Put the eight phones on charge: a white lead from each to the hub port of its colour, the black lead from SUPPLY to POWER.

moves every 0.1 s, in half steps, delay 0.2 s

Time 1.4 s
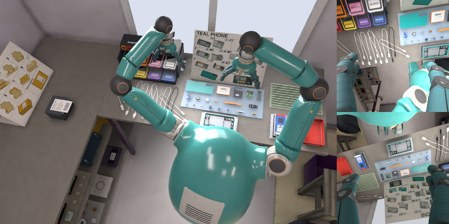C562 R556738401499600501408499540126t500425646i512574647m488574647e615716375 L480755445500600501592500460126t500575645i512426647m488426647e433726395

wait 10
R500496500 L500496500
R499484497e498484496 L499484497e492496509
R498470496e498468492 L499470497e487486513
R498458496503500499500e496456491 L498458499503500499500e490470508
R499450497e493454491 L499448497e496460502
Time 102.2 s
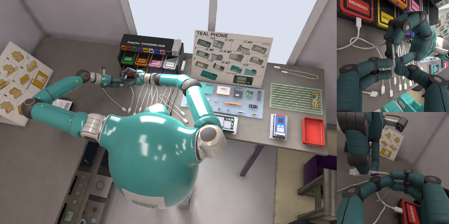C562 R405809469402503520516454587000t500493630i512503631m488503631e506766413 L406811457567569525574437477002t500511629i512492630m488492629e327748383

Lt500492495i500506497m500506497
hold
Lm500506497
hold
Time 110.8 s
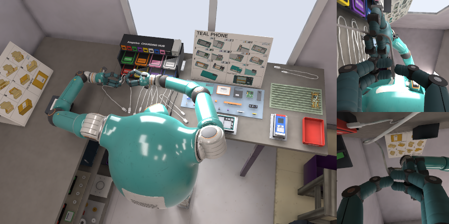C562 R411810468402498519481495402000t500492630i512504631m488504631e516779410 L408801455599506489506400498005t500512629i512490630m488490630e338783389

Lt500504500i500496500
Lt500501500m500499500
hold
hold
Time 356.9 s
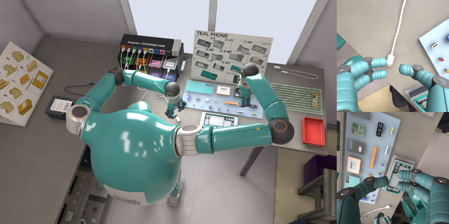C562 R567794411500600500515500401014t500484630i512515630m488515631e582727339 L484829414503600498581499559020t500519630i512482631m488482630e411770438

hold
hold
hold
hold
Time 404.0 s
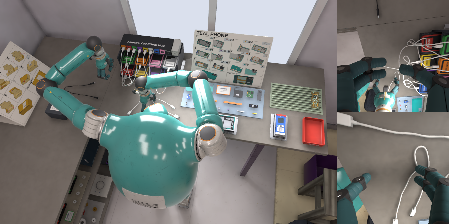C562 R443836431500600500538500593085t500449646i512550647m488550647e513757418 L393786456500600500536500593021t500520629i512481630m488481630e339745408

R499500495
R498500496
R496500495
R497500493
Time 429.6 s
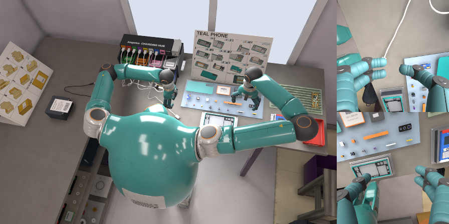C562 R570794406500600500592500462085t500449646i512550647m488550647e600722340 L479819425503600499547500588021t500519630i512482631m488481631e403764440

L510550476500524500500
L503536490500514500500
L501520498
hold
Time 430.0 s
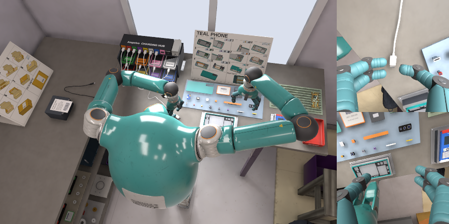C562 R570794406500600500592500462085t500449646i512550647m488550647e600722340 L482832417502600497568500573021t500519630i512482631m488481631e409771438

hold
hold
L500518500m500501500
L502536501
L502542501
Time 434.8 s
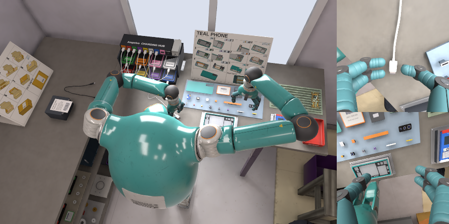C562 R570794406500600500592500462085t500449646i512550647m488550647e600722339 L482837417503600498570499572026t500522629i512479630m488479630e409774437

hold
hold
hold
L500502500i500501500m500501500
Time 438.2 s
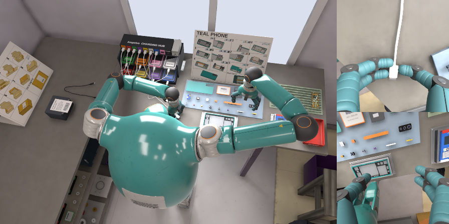C562 R570794406500600500592500462085t500449646i512550647m488550647e600722339 L483842417503600497570500572011t500518629i512493630m488485631e409777435

Lt500486492i500509494m500511494
Lt500487493
hold
hold
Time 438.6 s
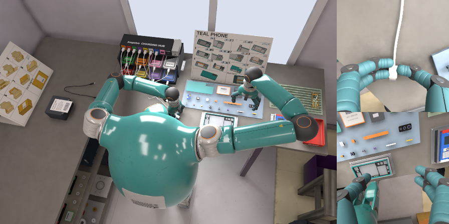C562 R570794406500600500592500462085t500449646i512550647m488550647e600722340 L483842417503600497570500572007t500514628i512493629m488487630e409777435

hold
Lm500511495
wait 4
L500496500
L500484500
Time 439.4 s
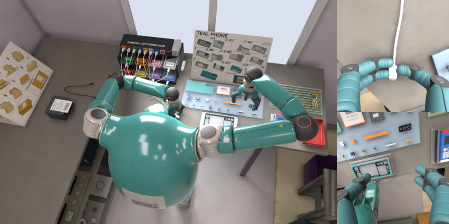C562 R570794406500600500592500462085t500449646i512550647m488550647e600722339 L483842417503600497570500572007t500514628i512493629m488487630e409777435

L500476500
L500476500
L500482500
hold
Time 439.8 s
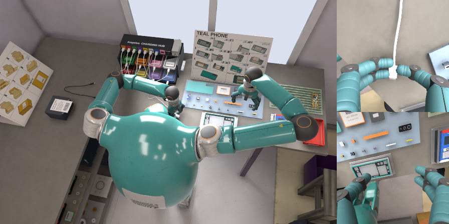C562 R570794406500600500592500462085t500449646i512550647m488550647e600722339 L483839417503600498570500572007t500514628i512493630m488487631e409775436

L500500500499500502500
hold
L500500500
L494492506500496500500
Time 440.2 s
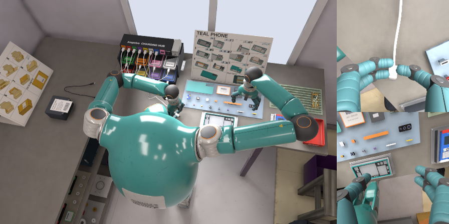C562 R570794406500600500592500462085t500449646i512550647m488550647e600722339 L483837417503600497570500572007t500514628i512493630m488487631e409774436

L486478515501490498500
L476460528503478499500
L466444541502462501500
L458432552503450499500
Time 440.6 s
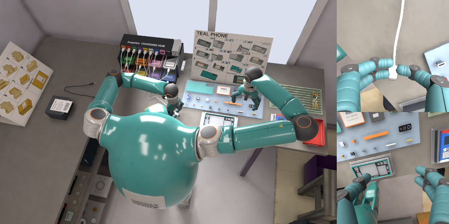C562 R570794406500600500592500462085t500449646i512550647m488550647e600722339 L481835418503600498567500574007t500514628i512493630m488487631e407773437

L453430558503440499500
L456434562503434502500
L459440564503430502500
L464446565504430500500
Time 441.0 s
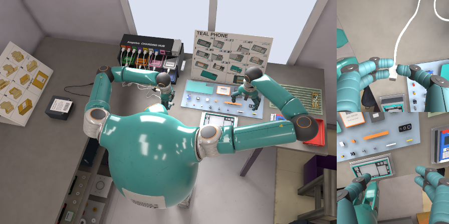C562 R570794406500600500592500462085t500449646i512550647m488550647e600722339 L473821429504600501536498593007t500514628i512493630m488487631e397766439

L463452566503430502500
L464456567502430504500
L465456570505430503500
L469462572504432505500
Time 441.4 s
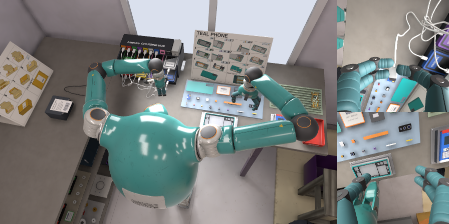C562 R570794406500600500592500462085t500449646i512550647m488550647e600722339 L464808443502600505484495599007t500514628i512493630m488487631e389759439

L470472578504432505500e499470502
L483488587504432505500e515462506
L498506597502430504500e540474510
L514520602502436504500
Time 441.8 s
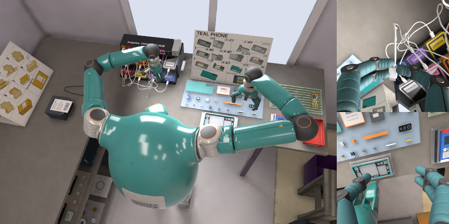C562 R570794406500600500592500462085t500449646i512550647m488550647e600722339 L457800459496600507436492577007t500514628i512493630m488487631e387753440

L520522603502442504500
L521520594502456504500
L517518580502472504500
L513514559502486501500
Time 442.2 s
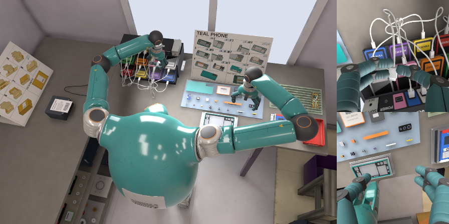C562 R570794406500600500592500462085t500449646i512550647m488550647e600722340 L458802481490599504408489537007t500514628i512493630m488487631e400750442

L509510543
L506506525
L504502509
hold
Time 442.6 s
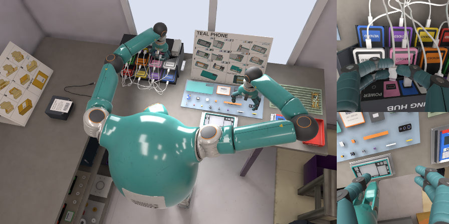C562 R570794406500600500592500462085t500449646i512550647m488550647e600722340 L461805495489599502403488523007t500514628i512493630m488487631e414749441

L500500500502500501500
hold
hold
L502502504499500497500
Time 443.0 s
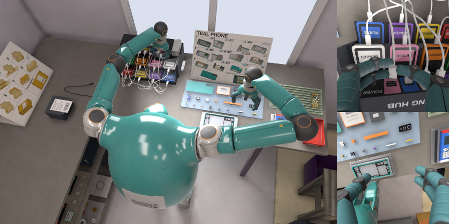C562 R570794406500600500592500462085t500449646i512550647m488550647e600722340 L461806496488599503404488524007t500514628i512493630m488487631e416749441

L504504512496500491500t500488493i500510495
L505502515496500491500
L503500514498500496500
L503500514501500498500
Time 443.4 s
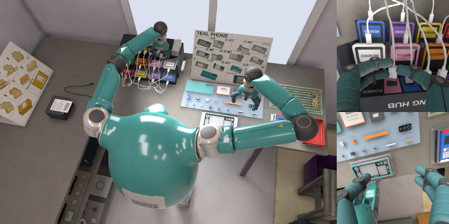C562 R570794406500600500592500462085t500449646i512550647m488550647e600722339 L462806498491600502403491524007t500514628i512493630m488487631e417749441

L503502514504500498500
L501502517505500496500
L501502522505500496500
L502504524505500496500t500487493i500511494m500512494
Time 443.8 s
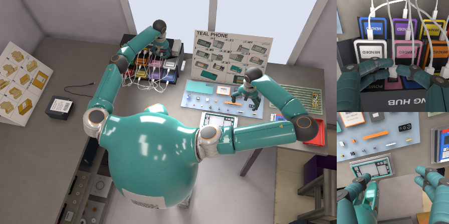C562 R570793406500600500592500462085t500449646i512550647m488550647e600722339 L463806499494600502403493524006t500514628i512493630m488487631e419749441

L501504529507500497500
L500502531507500497500
L500504531
hold
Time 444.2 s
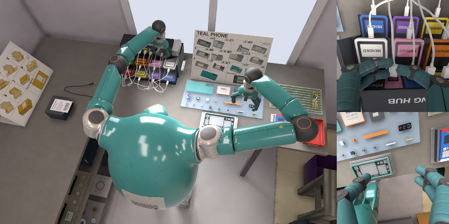C562 R570793405500600500592500462085t500449646i512550647m488550647e600722339 L463806500496600504403495523006t500514629i512493630m488488631e418749441

hold
L500502516
L500502504501500498500
L501502503497500493500
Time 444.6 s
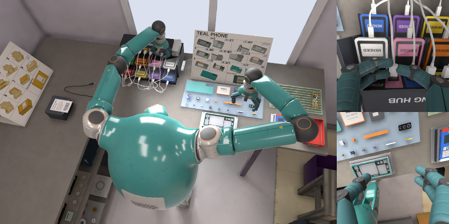C562 R570793405500600500592500462085t500449646i512550647m488550647e600722339 L463806500496600505403495524006t500514629i512493630m488488631e418750441

L501500503493500489500
L500502504491500488500
L500502507493500489500
L501504510
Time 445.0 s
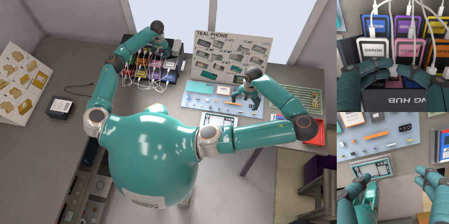C562 R570794406500600500592500462085t500449646i512550647m488550647e600722340 L463806500501600503403500524006t500514629i512493630m488488631e414750442

L501504514
L502506520
L503504523
L501504526
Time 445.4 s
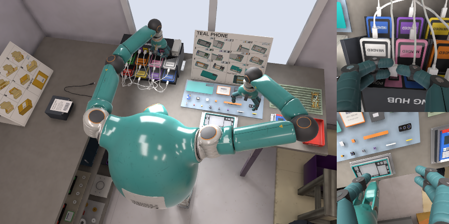C562 R570793406500600500592500462085t500449646i512550647m488550647e600722340 L463805500505600500403505523006t500514629i512493630m488488631e415750441

L501504529
hold
hold
hold
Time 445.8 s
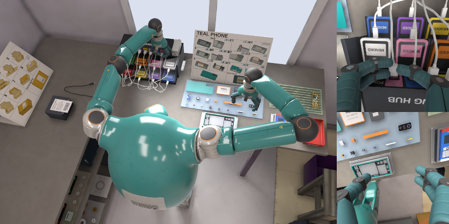C562 R570793405500600500592500462085t500449646i512550647m488550647e600722339 L464805500505600499403505523007t500514630i512492630m488489631e418750441

L498504522
L499502513502502497500
L498502511502506501500
L500502512502508508500
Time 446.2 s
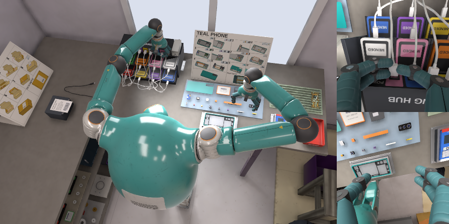C562 R570793405500600500592500462085t500449646i512550647m488550647e600722339 L464805500505600499403505524007t500514630i512492630m488489631e417750441

L499502513504510512500
L499502513505510515500
L501500514503506514500
L501500514
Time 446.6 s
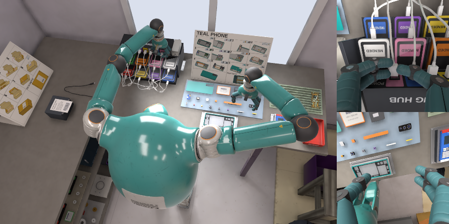C562 R570793406500600500592500462085t500449646i512550647m488550647e600722340 L463805500500600500404500528007t500514630i512492630m488489631e417749441

L501500514501502498500
L498500515499502490500t500485491i500513494m500511494
L498500515498502485500
L499500513498500485500
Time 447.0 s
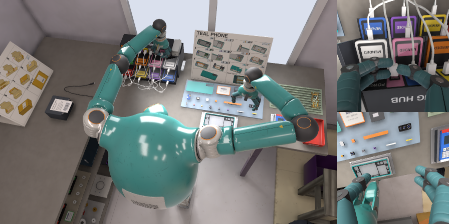C562 R570793406500600500592500462085t500449646i512550647m488550647e600722339 L463805500495600501405495531007t500515630i512492630m488489631e420749441

L499502513498500487500
L501502514497500489500
hold
L501504514502502501500
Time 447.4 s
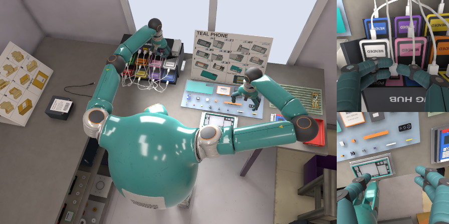C562 R570793406500600500592500462085t500449646i512550647m488550647e600722339 L463805500506600499405506531007t500514630i512492631m488489631e416750441

L501506514504500505500
L501504514505498508500
L501504514503500507500
hold
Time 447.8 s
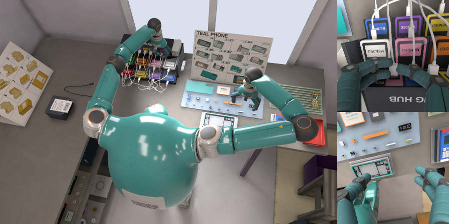C562 R570793406500600500592500462085t500449646i512550647m488550647e600722340 L463805500505600499405506531006t500514631i512492631m488489631e416750441

hold
L500502516503500499500
hold
hold
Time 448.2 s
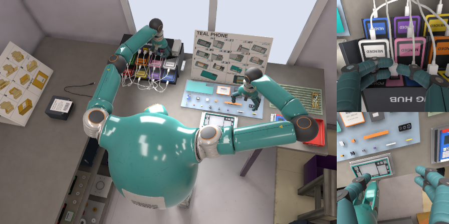C562 R570793406500600500592500462085t500449646i512550647m488550647e600722340 L463805500503600499405503530006t500514631i512492631m488489631e417749441

L500504519499502497500
L499504521497504493500
L498504522495504492500
L498504522495504492500
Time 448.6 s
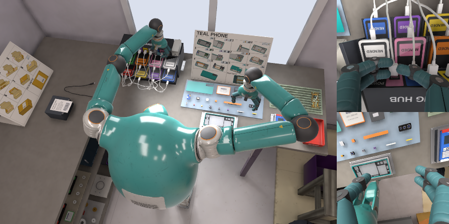C562 R570793406500600500592500462085t500449646i512550647m488550647e600722339 L463805500503600499405504531006t500514631i512492631m488489631e417749441

L500504528
L500506531
L498506534
L499506537t500485490i500515492
